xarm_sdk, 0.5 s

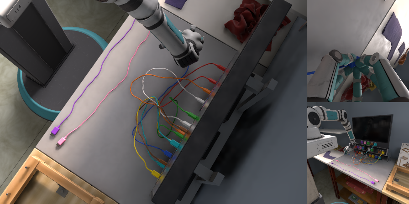R 593 300 64, -19 60 -78, 39 77 50, 10, tips 0 -19 146, 7 -4 140, 5 8 140, -7 7 141, -19 -1 145. Base. Camera 748 -245 1274, -11 19 -98, 85 53 1
arm.set_servo_cartesian([593.2, 300.2, 63.8, 147.1, -22.2, 166.9])
arm.set_gripper_position(53)
arm.move_thumb(0.0, -19.5, 145.9)
arm.move_index(6.9, -4.0, 139.6)
arm.move_middle(4.6, 7.6, 139.8)
arm.move_ring(-7.3, 7.4, 141.0)
arm.move_little(-19.4, -0.8, 145.2)
base.move(0.0, 0.0, 0.0)

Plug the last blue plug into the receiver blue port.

arm.set_servo_cartesian([589.0, 275.2, 116.6, 145.6, -25.4, 147.5])
arm.set_gripper_position(0)
arm.move_thumb(0.0, -5.2, 138.7)
arm.move_index(1.3, -1.1, 136.4)
arm.move_middle(1.0, 2.3, 135.7)
arm.move_ring(-1.1, 2.4, 136.3)
arm.move_little(0.7, -11.7, 135.1)
base.move(0.2, 0.0, 0.0)
